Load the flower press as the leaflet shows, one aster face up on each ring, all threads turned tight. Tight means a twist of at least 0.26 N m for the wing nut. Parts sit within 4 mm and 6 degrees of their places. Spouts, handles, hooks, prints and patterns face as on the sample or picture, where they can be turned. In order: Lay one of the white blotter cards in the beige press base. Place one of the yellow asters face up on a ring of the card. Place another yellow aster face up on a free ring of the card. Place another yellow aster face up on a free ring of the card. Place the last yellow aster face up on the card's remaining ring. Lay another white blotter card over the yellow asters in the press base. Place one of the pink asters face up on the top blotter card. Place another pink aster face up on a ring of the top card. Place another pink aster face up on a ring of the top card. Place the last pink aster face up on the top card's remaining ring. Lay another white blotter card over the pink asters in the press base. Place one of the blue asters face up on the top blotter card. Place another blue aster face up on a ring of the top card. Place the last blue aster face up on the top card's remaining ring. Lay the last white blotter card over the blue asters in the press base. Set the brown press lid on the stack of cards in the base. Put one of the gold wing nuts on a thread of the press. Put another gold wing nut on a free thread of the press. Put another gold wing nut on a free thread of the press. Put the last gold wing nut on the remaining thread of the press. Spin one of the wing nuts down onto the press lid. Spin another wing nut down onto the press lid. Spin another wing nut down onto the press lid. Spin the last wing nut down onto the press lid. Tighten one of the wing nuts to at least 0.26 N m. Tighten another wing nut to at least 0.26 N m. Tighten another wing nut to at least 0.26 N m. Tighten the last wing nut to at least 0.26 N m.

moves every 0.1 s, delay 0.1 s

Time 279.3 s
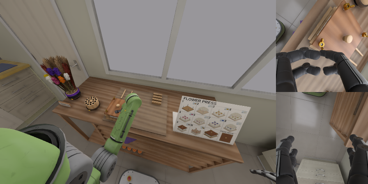C544 R647650245500600500503500600126t518426647i518574647m482574647r482426647e575611234 L475655351469591529467461586000t500500647i518489608m482489608r482511609e462625269

L488509515
L489512513
L494511507
L499509501
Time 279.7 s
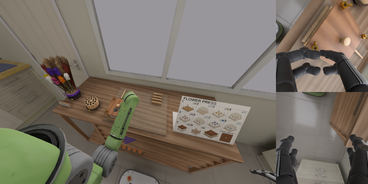C544 R647650245500600500503500600126t518426647i518574647m482574647r482426647e575611233 L471659357469591528467462586000t500500647i518489608m482489608r482511609e463627272

L505505496
L509501493
L510499491
L508499489
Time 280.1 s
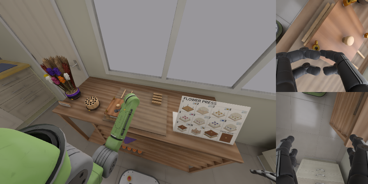C544 R647649245500600500503500600126t518426647i518574647m482574647r482426647e575611233 L472661357469591529467461586000t500500647i518489608m482489608r482511609e463628271

L504500488t500498499
L501500487t499496499
L498500486
L494499487t500494498
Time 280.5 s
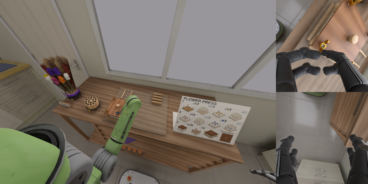C544 R647649245500600500503500600126t518426647i518574647m482574647r482426647e575611233 L475661352469591529467461586000t500504648i518489608m482489608r482511609e462628267

L490500489
L488500492t501494498
L486500495t501496498
L486500499
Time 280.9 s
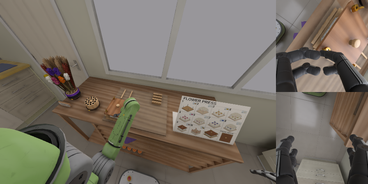C544 R647650245500600500503500600126t518426647i518574647m482574647r482426647e575611234 L472661348469591529467461586000t500499646i518489608m482489608r482511609e460628263

L486500503t501500500
L487500507t501502501
L490500510t501503502
L493500511t500504502
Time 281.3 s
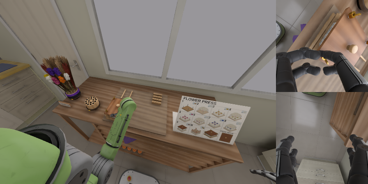C544 R647650245500600500503500600126t518426647i518574647m482574647r482426647e575611234 L467661349469591529467461586000t500495644i518489608m482489608r482511609e459629263

L497500512t500505503
L501500512t500506503
L505500512t500506503
L507500509t499506502
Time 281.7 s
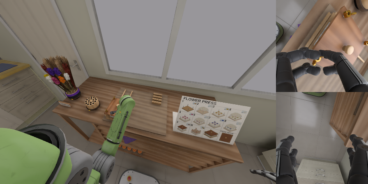C544 R647650245500600500503500600126t518426647i518574647m482574647r482426647e575611234 L466661354469591528467462586000t501497646i518489608m482489608r482511609e460629267

L510500507
L512499504
L512500500t498503500
L512499496t498501500
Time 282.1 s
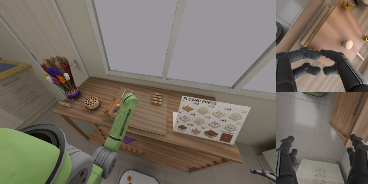C544 R647649245500600500503500600126t518426647i518574647m482574647r482426647e575611234 L470662357469591528467462586000t501502648i518489608m482489608r482511609e462628271

L510499492t498500500
L508499490t499498499
L505500488t500496497
L502500487t500496497
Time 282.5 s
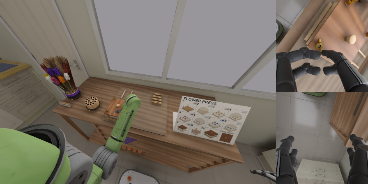C544 R647649245500600500503500600126t518426647i518574647m482574647r482426647e575611233 L474662355469591529467461586001t499505649i518489608m482489608r482511609e463628270

L498499486t500496498
L495499487t500496499
L491500488t500495498
L489500491t501495498
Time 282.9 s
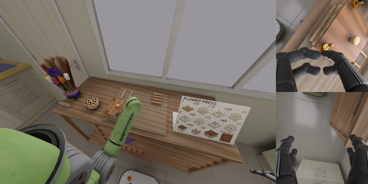C544 R647650245500600500503500600126t518426647i518574647m482574647r482426647e575611233 L474662350469591529467461586000t499505648i518489608m482489608r482511609e461628265

L486500494t501495498
L485500498t501496498
L485501502t501499500
L486501506
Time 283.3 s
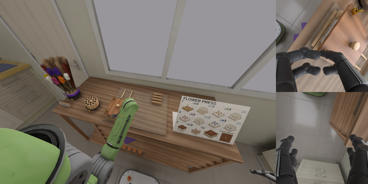C544 R647650245500600500503500600126t518426647i518574647m482574647r482426647e575611234 L470662348469591529467461586000t500498645i518489608m482489608r482511609e459628263

L489500509t501501501
L492500511t501502501
L496500512t501503501
L500500512
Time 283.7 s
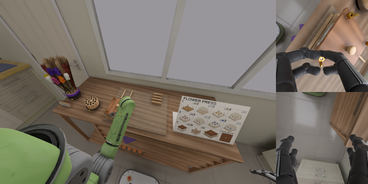C544 R647650245500600500503500600126t518426647i518574647m482574647r482426647e575611234 L466662351469591529467462586000t501496644i518489608m482489608r482511609e459629265

L504500512t500503501
L507500510t499504502
L510499508t499504502
L511499504
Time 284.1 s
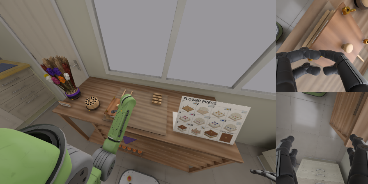C544 R647649245500600500503500600126t518426647i518574647m482574647r482426647e575611234 L467662356469591528467462586000t502497645i518489608m482489608r482511609e461628269

L512500501
L512500497t498502501
L511500493
L508500492
